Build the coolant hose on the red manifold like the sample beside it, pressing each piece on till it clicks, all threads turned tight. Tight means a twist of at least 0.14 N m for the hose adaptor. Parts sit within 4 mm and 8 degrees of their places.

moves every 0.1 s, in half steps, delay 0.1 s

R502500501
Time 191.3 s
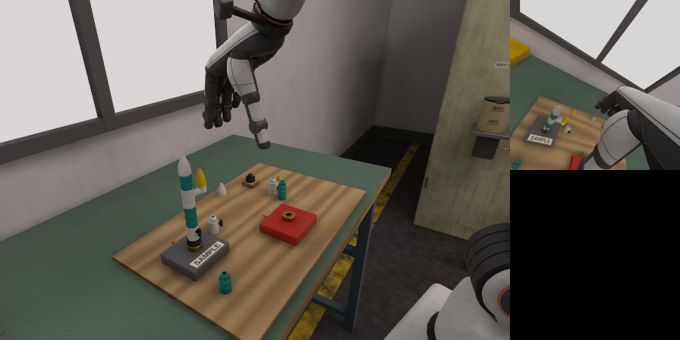C526 R488547390499600500436499577136t521485675i530648677m506649678r482650673l460647646e608501330

hold
Ri501500500m501500500r500485502l500497502
Ri503500500m502500500r501441491l502469509
Ri503500500m503500500r502417458l509424494
Rr503431425l510414454
Rr502469435l506446436
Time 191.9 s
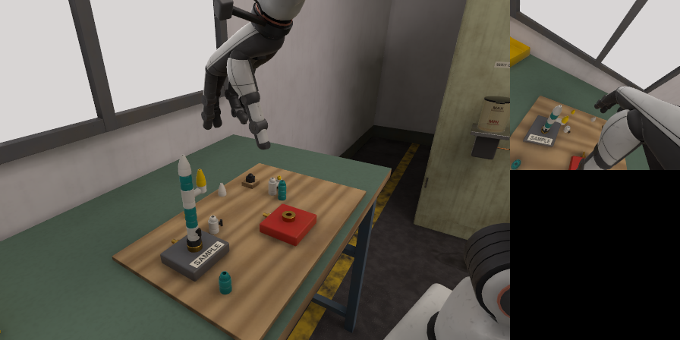C526 R488547390499600500436500577136t521485675i533648677m509649678r484562629l468569637e608501330

Rl501487452
Rr501500492l499502479
Ri501498501r501500497l501502491
R503506510t500506501i501491501m500494500
R503516528t500511502i500486501m500488500
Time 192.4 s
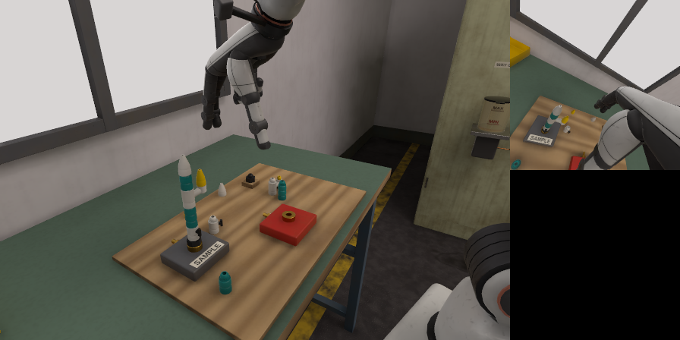C526 R488547391499600500436499577136t521486676i534645678m509648678r486557594l470556585e608501330

R506530551500502500500t500512501i500488500m500488500
R509544570500504500500t500513500i500490499m500488500
R509554586500508500500t500510500i500489500m500488500
R509562599500512500500t500511500i500488500m500488500
R510566604502512501500t500512500i500487500m500488500
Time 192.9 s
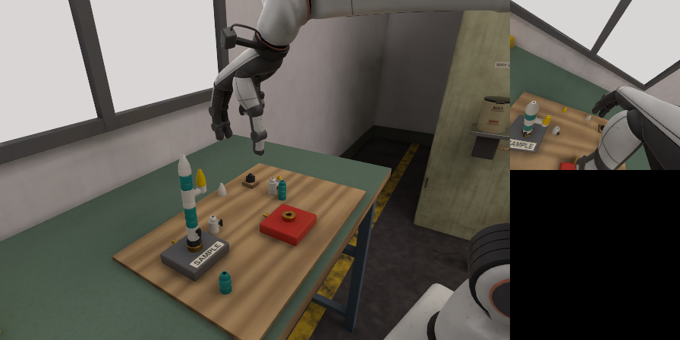C526 R489560411500600499440501580099t522505677i534624678m509627678r486557594l470556584e600500332

R510566604503514502500t500510500i500488500m500488500
R510566604503516502500t500510500i500488500m500488500
R510566604503516500500t500510500i500488500m500488500
R511566605503516500500t500510500i500488500m500488500
R509566601504514501500t500510500i500495500m500488500
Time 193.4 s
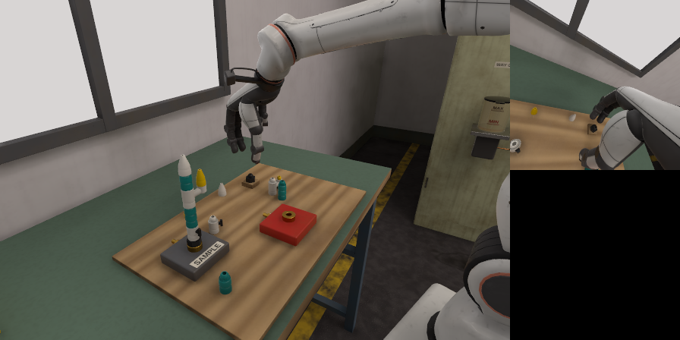C526 R491579440500600498452502588062t522522677i534604678m509607678r486557594l470556584e586500344

R508562590504510501500t500510500i500495500m500495500
R508556575504506501500t500510500m500495500
R507550556t501511498i499491499m500493498r500500498l500500499
R504542531t500501500i500499500m500498500r499500500l500499500
R502528514502502501500t500506499i500497499m500497499l501500500
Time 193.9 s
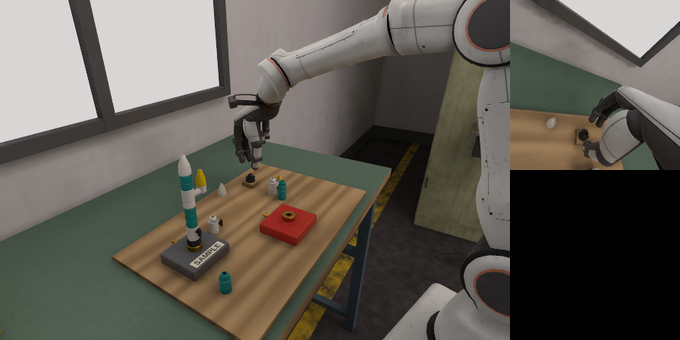C526 R493594458500600499456501590038t522536676i533595678m509597677r486557593l470556584e577503356

R502510504t499498501i501503501m500502501r500500501l500500501
Ri500502500
hold
Ri500501500
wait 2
R502496497
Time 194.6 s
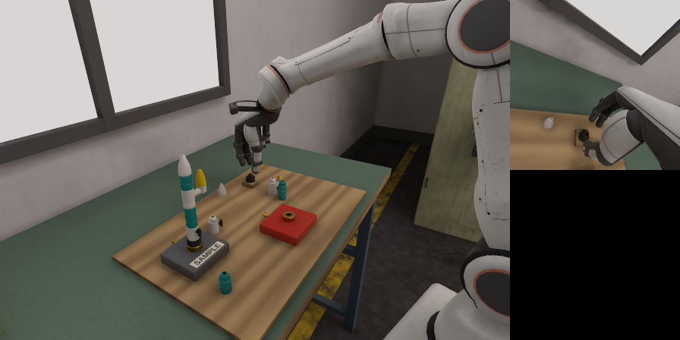C526 R493596459500600500457500590042t521535677i534599678m509598678r486557594l469555585e577504356

hold
hold
hold
R502510501
R500524503503502500500
R499536502
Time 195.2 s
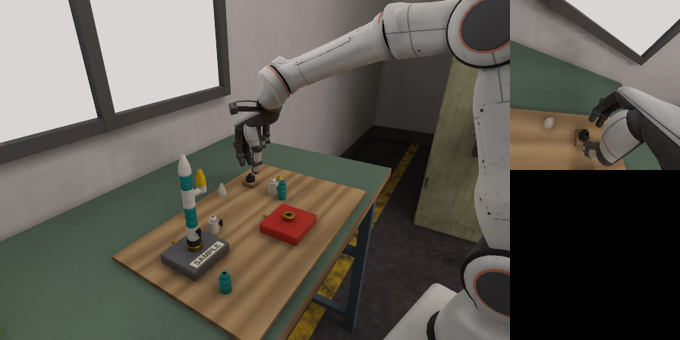C526 R493597459500600500457500590043t521535677i534599678m509598678r486557594l469555585e577504357

R498538499t500504500i500497500m500497500
R501530498t500509500i500491500m500492500
R504520498
Rt500505499i500498499m500498499r500500499l501500499
Rt500501500i500498500m500498500r500501500l501500500
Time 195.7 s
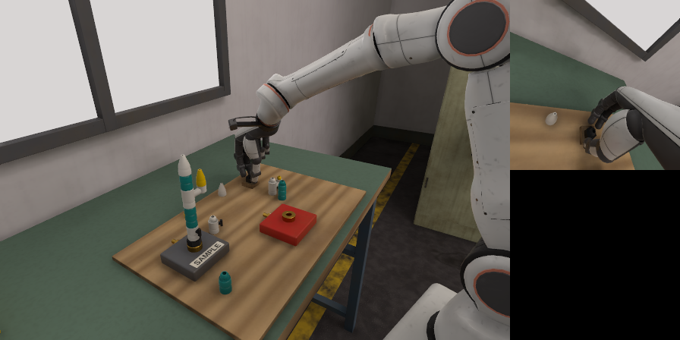C526 R493606459500600501458499591027t521543677i534591678m509591678r486557594l469555585e575505358

R501498498i500499500m501500500
Rt500504499i500497500m500497500r500500499l500500499
Rt500502500i500498500m500498500r499500500l500499500
Ri500499500m500499500l501500500
Rt500505499i499497499m500498499r500500499l500500499
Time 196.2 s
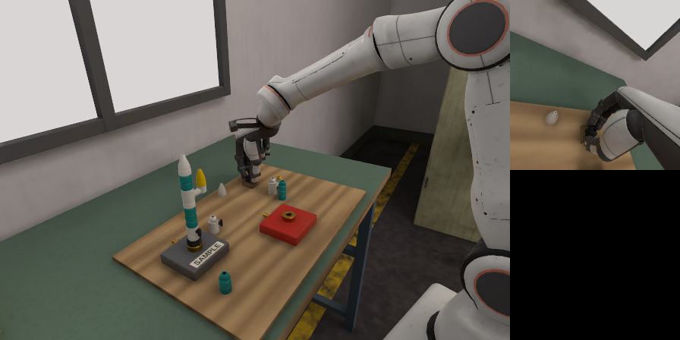C526 R493606459500600501458499591024t521544677i534590678m509589678r486557593l470555584e575505358

Rt501511497i499495498m500496498r500500496l501500496
Rt501512496l501501496
Ri499494499m500496499r500500496l501501496
Rt501511497r500500496l501501496
Rr500501496
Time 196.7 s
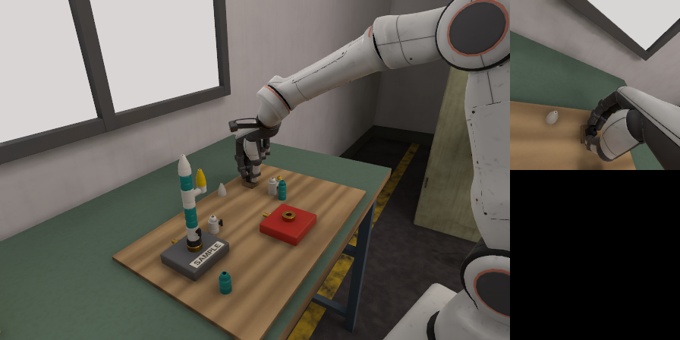C526 R493606459500600501458499591021t521546676i533589678m509589677r486557588l470556580e575505358

R502496501r500501496l500501497
R502492501r500501496l500501497
R501486498
R501478498t502510498m500495498r500501497l500501497
R502470497
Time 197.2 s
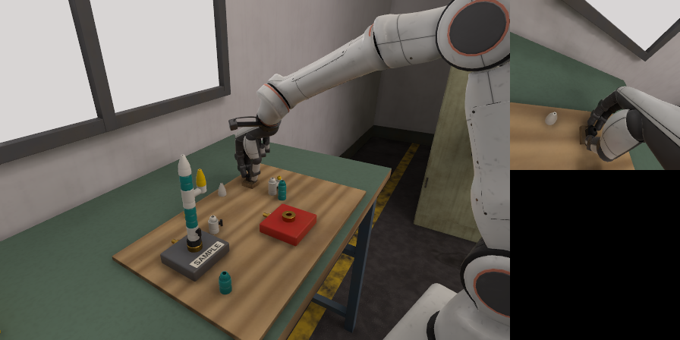C526 R492604459500600501458499591021t521547676i533589678m509589677r486558583l470558575e575504358

R506458492r499502498l500501498
R509448482
R521450453
R535462423498502499500r500502499l500501499
R544476402
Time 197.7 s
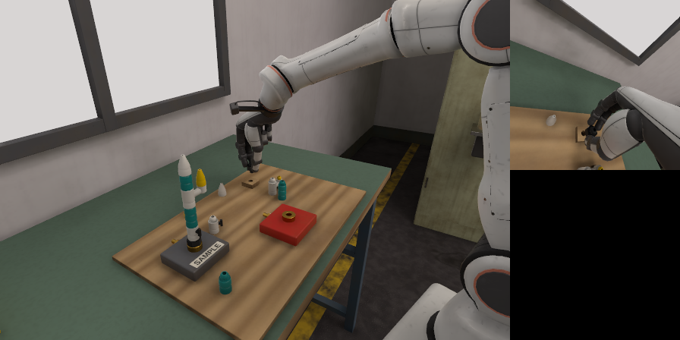C526 R496593451500600501458499591021t521546676i533589678m509588677r486560580l469559573e584501347

R547486395498504499500
R549494389
R550496387498504499500
R548500393
R546502399496502499500
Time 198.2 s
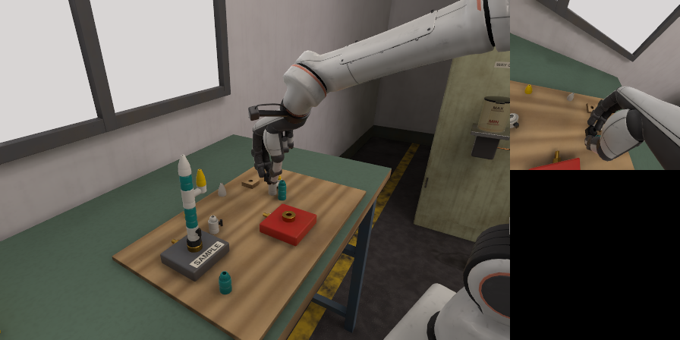C526 R509590422499600502461498592021t521546676i533589678m509588677r486561580l468560572e606501326

R537506417
R530512432
R520522455
R513526474
R505518491497500498500
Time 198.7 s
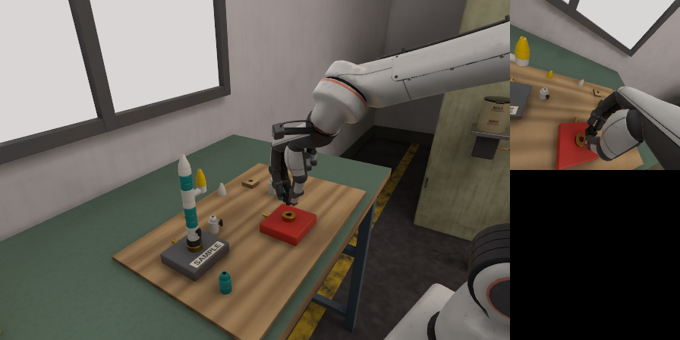C526 R517593404499600501462499592021t521546676i533589678m509588677r486561580l468560572e619504320

R502506497
hold
R500500500
Rt502513496i499492497m499495498l501499501
R497502500500502503500t503523492i498488496m499490496r500500501
